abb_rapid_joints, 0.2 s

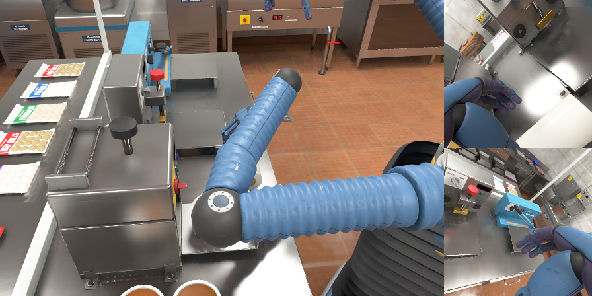R joints 129 26 -82 102 -93 97 -104, 633 25 1285, 0 0 -100, 100 0 0, 116, tips 15 -27 139, 23 111 142, 6 111 142, -11 111 137. L joints 95 52 -81 129 60 -114 113, 607 238 932, 0 0 -100, -71 -71 0, 104, tips 15 18 141, 23 -101 142, 6 -101 142, -10 -102 138. Torso joints 265. Camera 95 990 1637, 49 -60 -63, -77 -63 0
T_ROB_R: MoveAbsJ [129.3,26.1,-81.8,102.2,-92.7,96.9,-104.3], vmax, fine, tool0;
T_ROB_R: g_MoveTo 116.2;
T_ROB_R: Set_thumb [15.0,-27.0,138.7];
T_ROB_R: Set_index [23.1,110.7,142.2];
T_ROB_R: Set_middle [6.1,110.9,142.1];
T_ROB_R: Set_ring [-10.6,111.5,137.5];
T_ROB_L: MoveAbsJ [94.9,51.8,-81.4,129.4,59.7,-114.5,113.4], vmax, fine, tool0;
T_ROB_L: g_MoveTo 104.1;
T_ROB_L: Set_thumb [15.1,18.1,141.1];
T_ROB_L: Set_index [22.9,-100.8,142.2];
T_ROB_L: Set_middle [5.8,-101.2,142.1];
T_ROB_L: Set_ring [-10.5,-101.8,137.8];
Set_torso [264.6];

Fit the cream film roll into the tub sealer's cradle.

T_ROB_L: MoveAbsJ [94.9,51.9,-81.4,129.4,59.8,-114.4,113.4], vmax, fine, tool0;
T_ROB_L: g_MoveTo 104.0;
T_ROB_L: Set_thumb [15.0,18.1,141.6];
T_ROB_L: Set_index [22.9,-100.6,142.2];
T_ROB_L: Set_middle [5.8,-101.0,142.1];
T_ROB_L: Set_ring [-10.5,-101.6,137.8];
